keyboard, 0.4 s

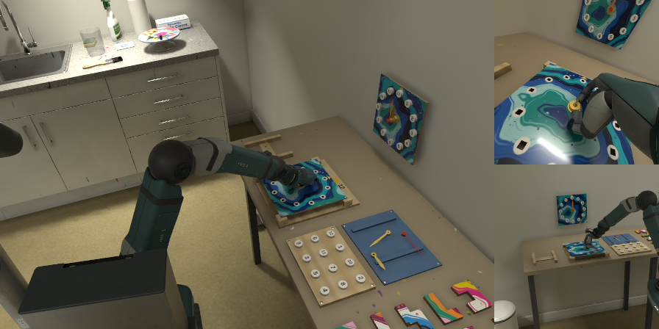R 108 852 962, -9 91 40, 97 0 23, 9, tips 14 32 106, 18 66 108, 6 45 63. Base. Camera 872, -5 61 79, 100 9 0

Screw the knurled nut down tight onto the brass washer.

> z10 thumb 3 -5 0 index 0 2 0 middle 0 -1 8
